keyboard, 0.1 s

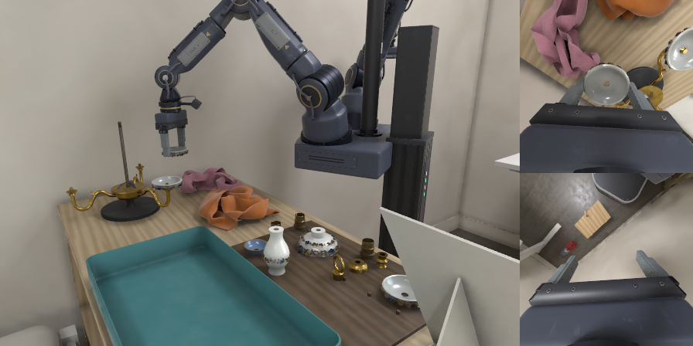R 530 84 1642, 0 100 0, -100 0 4, 110. L -277 268 1145, 0 100 -1, -34 0 -94, 78. Base. Camera 430, -1 29 96, 100 2 0

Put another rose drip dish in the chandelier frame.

R> w1 L> a21 w15 e1 x10
